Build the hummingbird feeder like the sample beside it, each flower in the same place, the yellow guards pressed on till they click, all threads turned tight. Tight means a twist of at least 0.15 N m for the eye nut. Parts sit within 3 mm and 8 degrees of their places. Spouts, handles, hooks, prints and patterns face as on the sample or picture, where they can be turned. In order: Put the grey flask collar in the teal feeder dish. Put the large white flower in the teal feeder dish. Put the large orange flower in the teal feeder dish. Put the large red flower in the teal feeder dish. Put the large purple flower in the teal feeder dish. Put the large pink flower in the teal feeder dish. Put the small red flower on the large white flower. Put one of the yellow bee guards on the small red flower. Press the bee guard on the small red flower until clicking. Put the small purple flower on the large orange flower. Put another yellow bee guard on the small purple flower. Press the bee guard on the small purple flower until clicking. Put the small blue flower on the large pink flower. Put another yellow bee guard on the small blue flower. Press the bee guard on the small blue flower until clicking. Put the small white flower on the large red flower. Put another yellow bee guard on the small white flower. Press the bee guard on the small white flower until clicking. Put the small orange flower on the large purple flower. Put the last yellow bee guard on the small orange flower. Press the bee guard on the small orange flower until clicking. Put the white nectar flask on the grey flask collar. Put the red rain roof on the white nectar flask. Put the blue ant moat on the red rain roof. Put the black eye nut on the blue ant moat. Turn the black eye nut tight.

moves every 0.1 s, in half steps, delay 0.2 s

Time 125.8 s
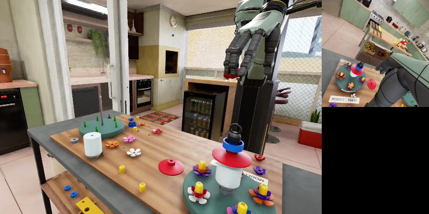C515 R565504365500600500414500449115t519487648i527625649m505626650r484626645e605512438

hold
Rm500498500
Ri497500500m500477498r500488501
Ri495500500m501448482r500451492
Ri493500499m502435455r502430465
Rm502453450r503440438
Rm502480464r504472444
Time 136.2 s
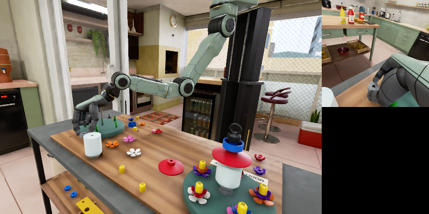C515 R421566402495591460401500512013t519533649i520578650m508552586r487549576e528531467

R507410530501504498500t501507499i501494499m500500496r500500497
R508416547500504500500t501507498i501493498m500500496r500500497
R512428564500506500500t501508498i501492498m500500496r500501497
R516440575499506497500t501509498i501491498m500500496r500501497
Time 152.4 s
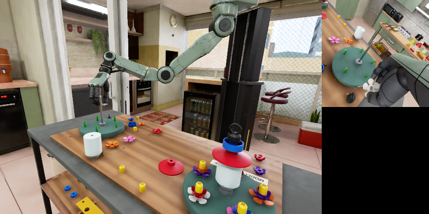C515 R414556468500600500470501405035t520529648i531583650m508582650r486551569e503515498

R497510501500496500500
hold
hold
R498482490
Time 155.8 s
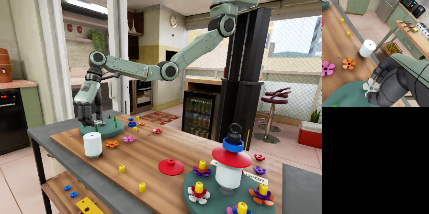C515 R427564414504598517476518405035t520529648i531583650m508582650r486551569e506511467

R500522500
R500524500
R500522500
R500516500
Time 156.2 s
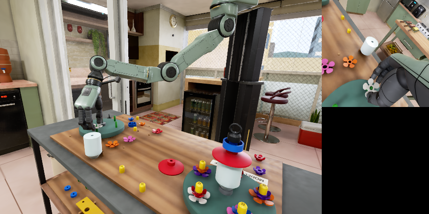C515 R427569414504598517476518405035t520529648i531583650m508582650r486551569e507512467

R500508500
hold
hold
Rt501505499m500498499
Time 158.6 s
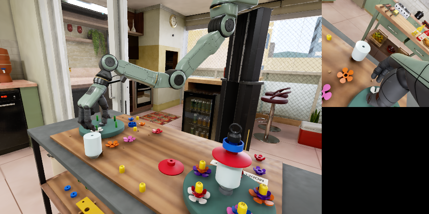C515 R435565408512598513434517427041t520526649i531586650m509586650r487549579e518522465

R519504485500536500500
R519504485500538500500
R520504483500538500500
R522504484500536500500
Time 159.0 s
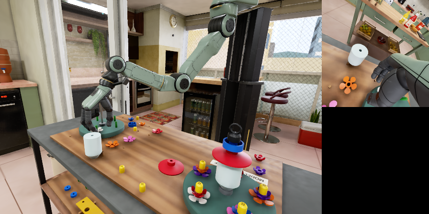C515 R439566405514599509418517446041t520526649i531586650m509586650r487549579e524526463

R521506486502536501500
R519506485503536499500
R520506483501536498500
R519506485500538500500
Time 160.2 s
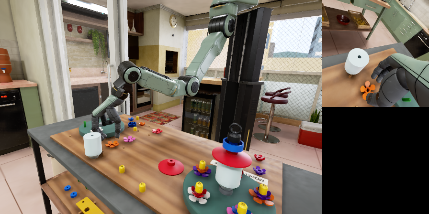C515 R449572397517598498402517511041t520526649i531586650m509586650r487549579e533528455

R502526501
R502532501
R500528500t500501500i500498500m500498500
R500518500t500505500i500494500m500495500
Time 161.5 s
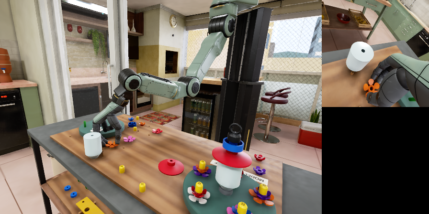C515 R449578397517598498402517511035t519528648i531582650m508582650r487549576e533529455

R502496501i500497499r500501497
R502476501501498498500r500501497
R501454507
R505444534500498500500r500501498
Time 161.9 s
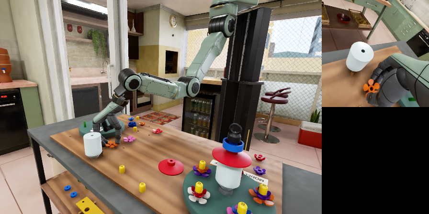C515 R449578397518598498402518511035t519528648i531582650m508582649r487550572e533529455

R515446564500496500500
R519454586500494500500
R522466599500494500500
R522474603501494498500
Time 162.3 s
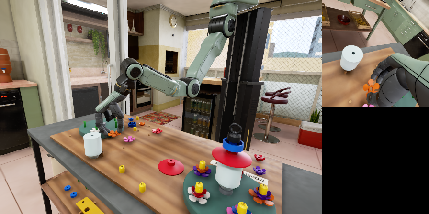C515 R451566407517599498402517508035t519528648i531582650m508582649r486551570e536533462

R517476603503494499500
R505476604501494498500
R493476602501494498500
R467478591501494498500
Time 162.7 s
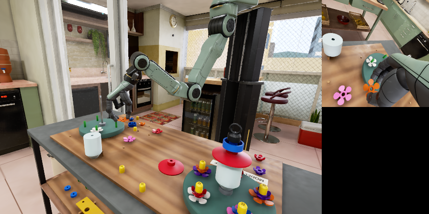C515 R455559432517599499401517503035t519528648i531582650m508582649r486551570e540540474

R444482575503494499500
R433486551503494499500
R436490533
R452496520500498500500
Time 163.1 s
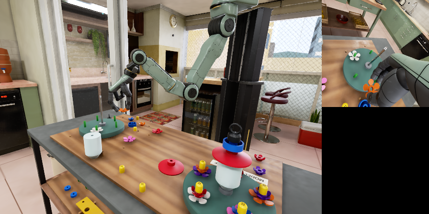C515 R447555448517598500402517499035t519528648i531582650m508582649r486551570e533537479

R466502514
R483504507
R494502504
hold
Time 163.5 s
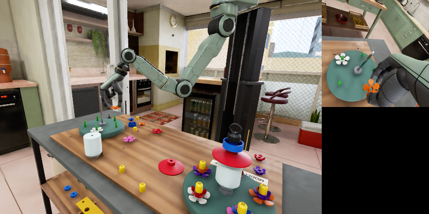C515 R437555452518598500402518498035t519528648i531582650m508582649r486551570e528534480

hold
hold
R499510497500498500500
R500520496
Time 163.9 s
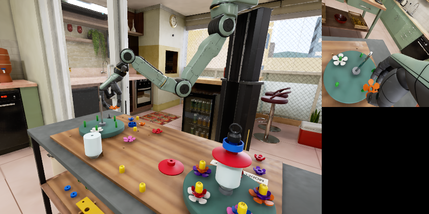C515 R436555452518598500402518497035t519528648i531582650m508582649r486551570e528534480

R500524496500498500500
R500524496
R501524498
R502526501
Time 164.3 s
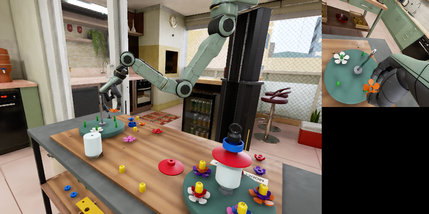C515 R436560451518598501402518496035t519528648i531582650m508582649r486551570e529535481

R500524500
R500520500
R500518500
R500522500
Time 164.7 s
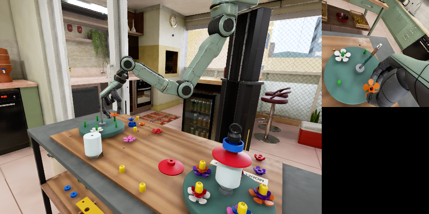C515 R437566451518598501402518496035t519528648i531582650m508582649r486551570e531537481

R500524500
R500522500
R500516500
R500510500
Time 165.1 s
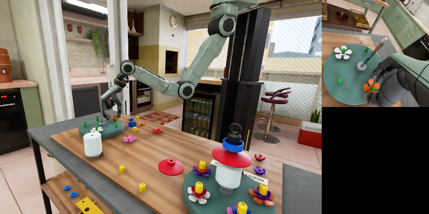C515 R436570451518598501402518496035t519528648i531582650m508582649r486551570e533537482

hold
hold
hold
Rt501504500i500498500m500499500
Rt500501500i500499500m500499500
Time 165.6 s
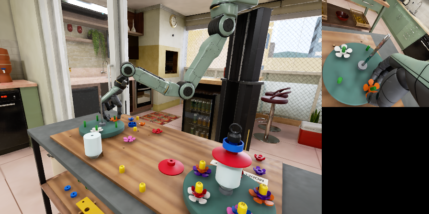C515 R436571451518598501402518496036t519527649i531582650m508582650r486551570e533538482

R500498500t500499500i500501500m500501500
hold
Rt500499500i500502500m500502500
Rt500498500i500502500m500502500r500500501
Rt500499500i500504500m500503500r500498505
Ri500503500r500499506
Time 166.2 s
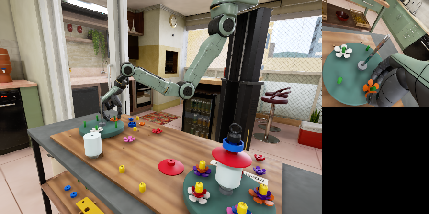C515 R436571451518598501402518496039t519526649i531583650m508584649r486551570e533538482

Rr500499506
R500498500r500499505
R500486500r500499504
R502464501
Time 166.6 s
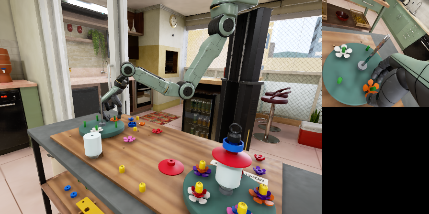C515 R436571451518598501402518496042t519526649i531586650m508586649r487549577e533538482

R518452500
R547452499500502500500
R574468500
R592492500501504498500
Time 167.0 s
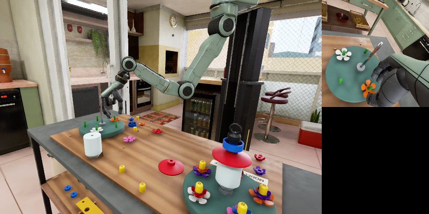C515 R441562451517599500402517497042t519526649i531586650m508586649r487548579e534538481

R602510494501504498500
R603516487501504498500
R599518477
R597518464501502498500
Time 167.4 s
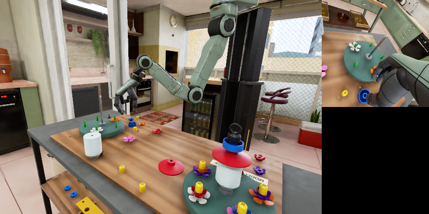C515 R465562449517599500401517500042t519526649i531586650m508586649r487548579e550545484

R591518454501504498500
R585518447
R574518448499502497500
R561518455499502497500
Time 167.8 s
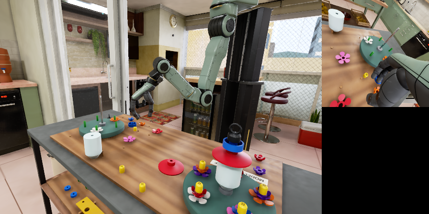C515 R482566440517599500401517502042t519526649i531586650m508586649r487548579e563549485

R544520466499502497500
R528526481
R513522491
R505510496500502500500
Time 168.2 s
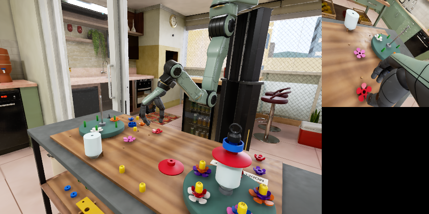C515 R493571433518598500402518503042t519526649i531586650m508586649r487548579e569550486

hold
hold
R502512501498498499500
R502526501
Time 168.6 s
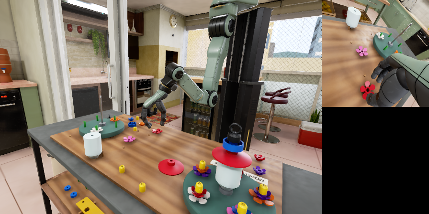C515 R493572432517599499402517504042t519526649i531586650m508586649r487548579e570550487

R501530503500498500500
R500526500t500502500i500498500m500499500
R500518500t500505500i500494500m500496500
hold
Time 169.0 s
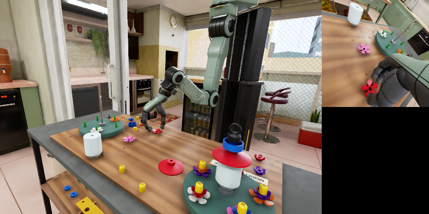C515 R494577432518598500402518503041t519526649i531586650m508586649r487548579e572551489

R500502500t500504500i500494500m500496500
Rt501501500i500498500m500501500
Rt501506499i499497499m500499500r500500498
Rt501508499r500500496
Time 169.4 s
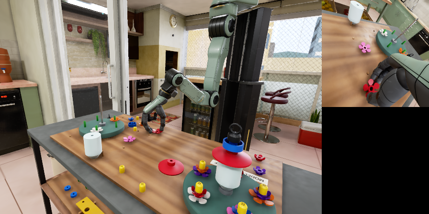C515 R494578432517598499402517503036t519528649i531582650m508583650r487548579e572551489

Rt501507499i499497499
Rt501508498i500495499m500497499r500500496
Rr500500497
Rr500500497
R500498500r500501497
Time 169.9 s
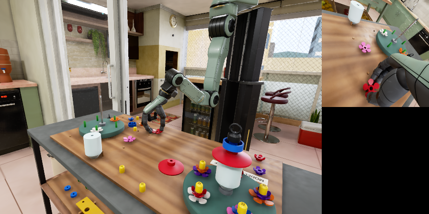C515 R494578432517598499402517503035t519528649i531582650m508582649r487548574e572551489

R494482504
R485464508
R460460520t501508499r500501498
R437466531500498500500
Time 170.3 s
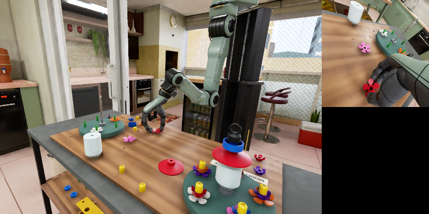C515 R493576433517598499402517503035t519528649i531582650m508582649r487549571e571551488

R422474539
R416476542500498500500
R414476541
R414476537502498501500
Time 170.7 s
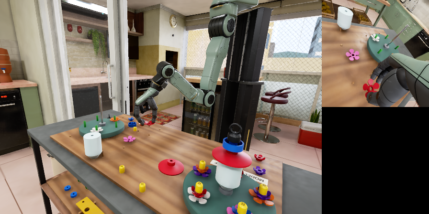C515 R478569440518598499402518502034t519528649i531582650m508582649r486550569e560548484

R411478533502498501500
R409478528499498502500
R406478522499498502500
R406478517501498503500
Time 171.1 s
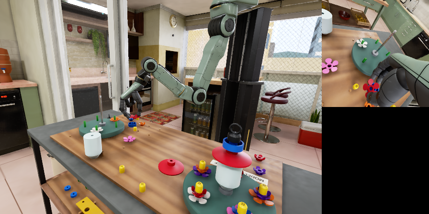C515 R456563449519598500402519500034t519528649i531582650m508582649r486550569e545543482

R405478510501498503500
R406478504
R409478498499498502500
R413482498
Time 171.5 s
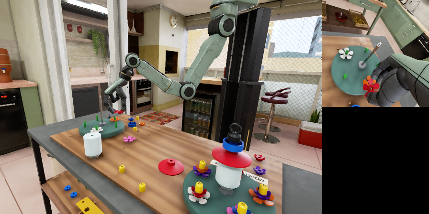C515 R438559451518598500402518498034t519528649i531582650m508582649r486550569e528534480

R427484499501498503500
R438488498
R454494497
R468500497
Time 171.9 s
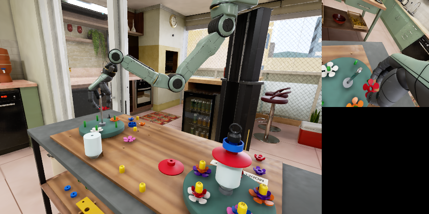C515 R420555452519598501402519497034t519528649i531582650m508582649r486550569e514524479

R483502498499500502500
R494502499
hold
hold
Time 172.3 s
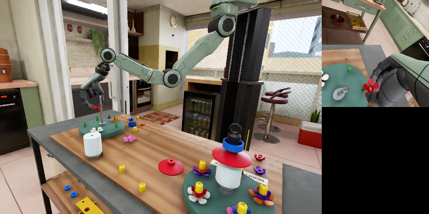C515 R413555451518598501402518497034t519528649i531582650m508582649r486550569e511521478

hold
hold
R501510498
R501520498
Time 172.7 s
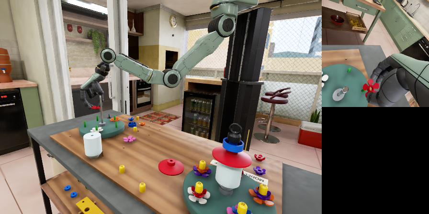C515 R414555451518598501402518497034t519528649i531582650m508582649r486550569e511521478

R499524497
R499524497
R500524500500498500500
R502526501
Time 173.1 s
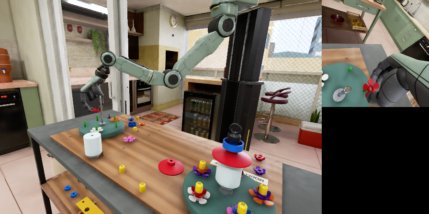C515 R413560451518598501402518497034t519528649i531582650m508582649r486550569e512522478

R502522501
R500518500
R498520499
R500524500
